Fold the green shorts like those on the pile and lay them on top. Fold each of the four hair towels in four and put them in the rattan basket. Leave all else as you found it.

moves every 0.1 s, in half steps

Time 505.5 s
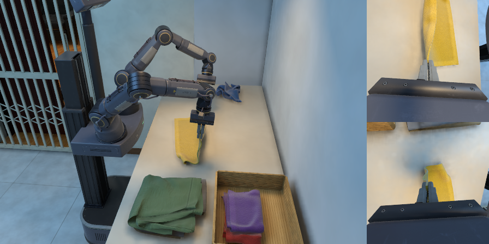C532 R519712553489599490401490510003e456630528 L529711658486582445401490510002e471622676

R526540499 L526522497507500493500
R508514499500498496500 L508508499
hold
R496496500
hold
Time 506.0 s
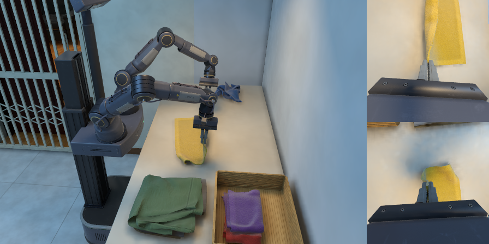C532 R522718553492599490401493510003e459633528 L533714658489585448401493510002e473624674

hold
hold
hold
hold
hold
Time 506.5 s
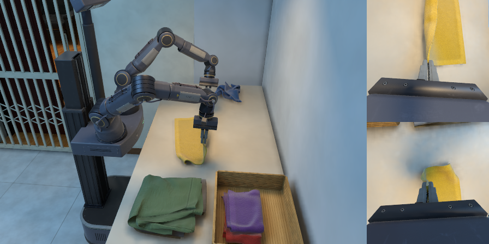C532 R522718553492599490401493510003e459633528 L533714658489584448401493510002e473624674

hold
R508476499500500502500 L508478499498500500500
R518454498500500504500 L516458498494500503500
R522442500500500504500 L522448500492500505500
R522446498500500504500e513508513 L522450498493500507500
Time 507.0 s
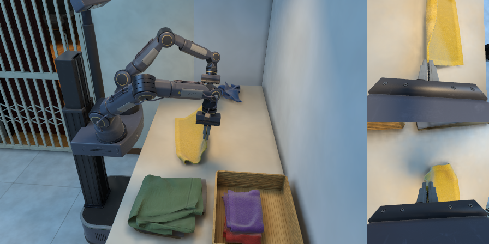C532 R525710552490599490401491510003e460633530 L536708658487583445401491510002e474625675

R518450498 L518452498494500505500
R512456499 L512456499494500501500
R508458499 L510458499494500501500
R510458499 L510458499494500501500
R510460499 L510460499496500500500
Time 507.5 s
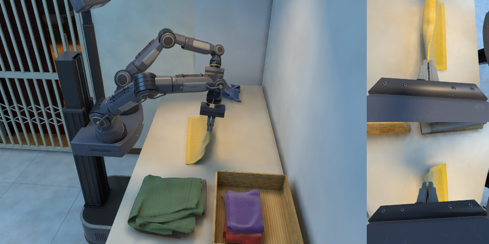C532 R529699552489599491401490510003e461632533 L540697657485580441401489510002e475626677

R510462499 L508462499496500500500
R504476500 L504474498
R500490500
R498498498
hold
